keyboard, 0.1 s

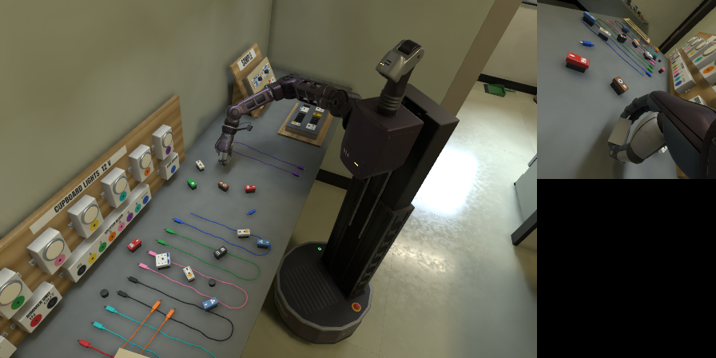R -82 973 1098, 3 100 -1, -36 0 -93, 40, tips 12 12 104, 20 64 105, 5 64 105, -9 35 47, -18 35 43. Base. Camera 1026, 7 70 71, 99 -10 0

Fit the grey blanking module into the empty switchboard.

> d8 r1 s6 k3 l8 x15
